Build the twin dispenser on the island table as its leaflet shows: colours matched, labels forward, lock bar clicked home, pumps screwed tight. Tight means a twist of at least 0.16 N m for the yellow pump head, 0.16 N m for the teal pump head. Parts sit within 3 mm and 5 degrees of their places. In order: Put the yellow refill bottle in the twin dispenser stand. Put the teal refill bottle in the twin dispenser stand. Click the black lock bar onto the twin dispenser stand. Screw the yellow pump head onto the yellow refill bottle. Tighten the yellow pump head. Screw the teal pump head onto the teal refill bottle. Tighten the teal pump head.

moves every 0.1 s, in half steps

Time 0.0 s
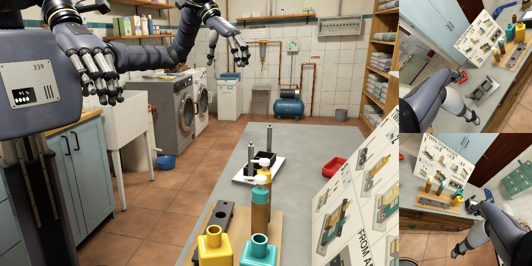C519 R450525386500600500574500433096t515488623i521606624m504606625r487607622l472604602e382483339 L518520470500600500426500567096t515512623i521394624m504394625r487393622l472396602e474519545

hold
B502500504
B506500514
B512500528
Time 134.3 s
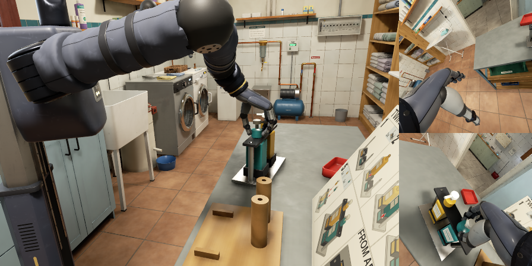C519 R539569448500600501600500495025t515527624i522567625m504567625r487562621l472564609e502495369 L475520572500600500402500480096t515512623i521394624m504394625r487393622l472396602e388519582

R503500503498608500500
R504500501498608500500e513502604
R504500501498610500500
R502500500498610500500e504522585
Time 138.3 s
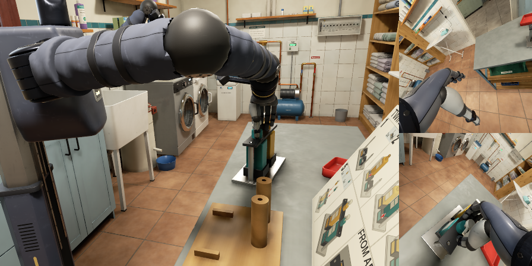C519 R539569447500600499513501599046t515516624i522578625m504578625r487579621l472580609e498503356 L475520572500600500402500480096t515512623i521394624m504394625r487393622l472396602e388519582

R499500502500420500500
R500500500500412500500
R502502500500404500500e524526576
R502502500500400500500
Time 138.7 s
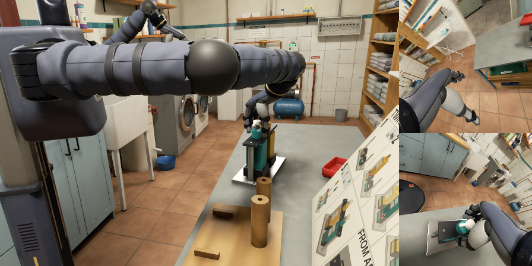C519 R539569447500600500447500585046t515516624i522578625m504578625r487579621l472580609e503513367 L475520572500600500402500480096t515512623i521394624m504394625r487393622l472396602e388519582

R500498502500400500500
R499500502498400499500e517500613
R500500502498404499500
R500498500498438499500
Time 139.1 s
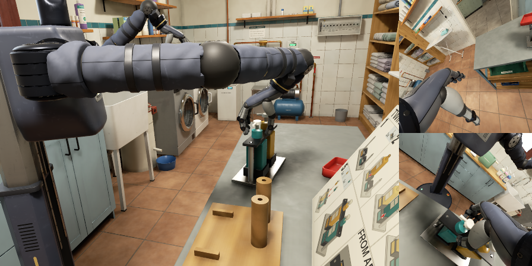C519 R539569448499600501405499530046t515516624i522578625m504578625r487579621l472580609e507514390 L475520573500600500402500480096t515512623i521394624m504394625r487393622l472396602e388519582

R500500500498476499500
R501500496498496499500
R501500496
hold
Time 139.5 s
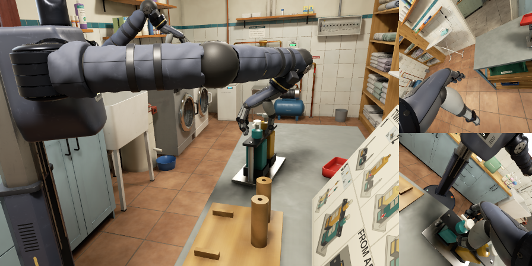C519 R539569447500600500403500526046t515516624i522578625m504578625r487579621l472580609e507515393 L475520572500600500402500480096t515512623i521394624m504394625r487393622l472396602e388519582

hold
Rt500508500i499492500m500493500r500492500l500492500
Rt500512500i499488500m500488500r500488500l500487500
Rt500512500i500488500m500488500r500488500l500488500
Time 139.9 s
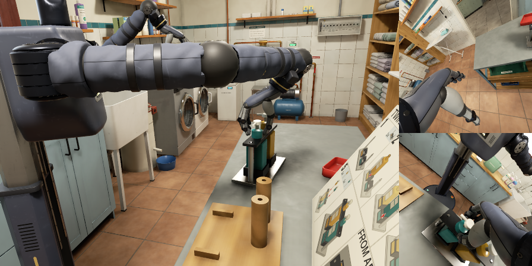C519 R539569448500600500403500526030t515524624i521569626m504569625r487570622l472570609e507515393 L475520573500600500402500480096t515512623i521394624m504394625r487393622l472396602e388519582

Rt500510500i500492500m500489500r500489500l500495500
Rt500497500i500499499m500495500r500495500l500495500
Rt501502500i500495499m500500499r500495500l500495500
Rt502513496i500490497m500499498
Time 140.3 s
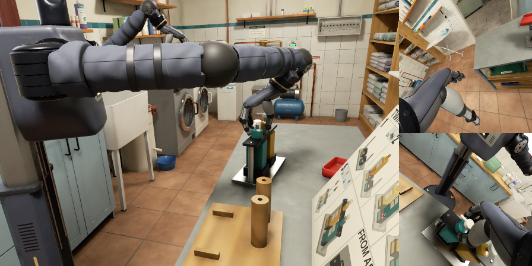C519 R539569448500600500403500526026t515524625i521567626m504564625r487562622l472564609e507514393 L475520573500600500402500480096t515512623i521394624m504394625r487393622l472396602e388519582

Rt503525493i500487497m500496498
R500500500500504500500t503528490i499485495m500494498
R500500500500510500500t502526491i499483495r500499500l500499500
R500500498500530500500i499482495m501493498r500498500l500498500
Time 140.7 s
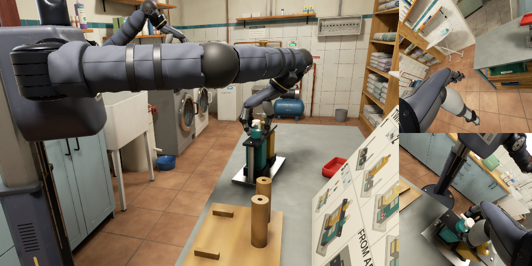C519 R539569448500600500405500532023t514528624i522567626m503563625r487560622l472562609e507515393 L475520573500600500402500480096t515512623i521394624m504394625r487393622l472396602e388519582

R500500498500566498500e498498422
R501500498500592498500
R501500498502600500500e484492389
R500502498502602500500t506525492m500492497
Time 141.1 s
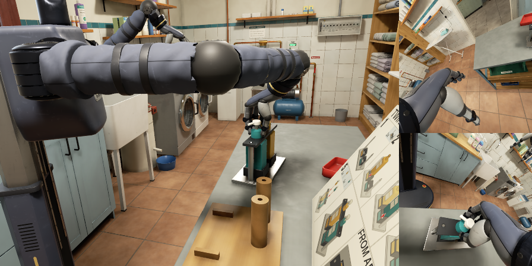C519 R539569447500600499446501584022t512528624i522567626m504564625r487558622l472561609e505514373 L475520572500600500402500480096t515512623i521394624m504394625r487393622l472396602e388519582

R500500500502602500500e471474404
R500500500501596498500
R500500500501586498500e478452452
R498500500502578500500e481436472
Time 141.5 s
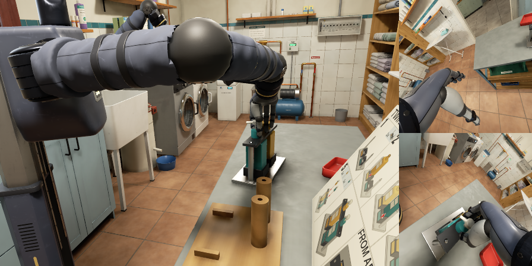C519 R539569447500600499513501599022t511528624i523566626m504563625r487558622l472561609e499506358 L475520572500600500402500480096t515512623i521394624m504394625r487393622l472396602e388519582

R498500500502570500500t508520494i498485496m501494498
R500500500500562500500i498486496
R500500500500558500500t512523493i497485495m500493497
R500500500500556500500t513526491i497484494
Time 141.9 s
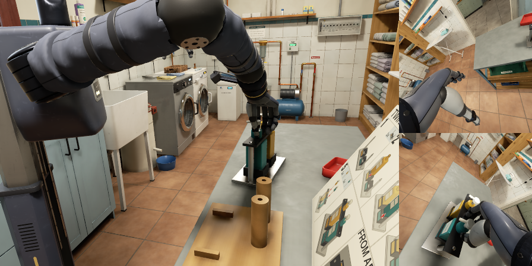C519 R539569447501600500556500583021t508528623i522565626m504563625r487558622l472561609e497493358 L475520573500600500402500480096t515512623i521394624m504394625r487393622l472396602e388519582

R500500500500550500500t515526491m500492496
R502500500500532500500i498484495m501492497
Rt517526491
hold
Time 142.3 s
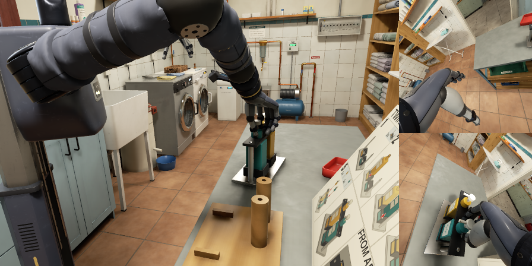C519 R539569447501600500569500572021t507528623i522565626m504563625r487558622l472561609e497489360 L475520573500600500402500480096t515512623i521394624m504394625r487393622l472396602e388519582

Rt519526491
hold
Rt520526491m500492497
Rt511513497i499492498m500496499
R500498500t499500500i500499500m500500501
Rt500499500i500501500m500502500r500502500l500502500
Rt500497500i499503500m500503500r500503500l500503500
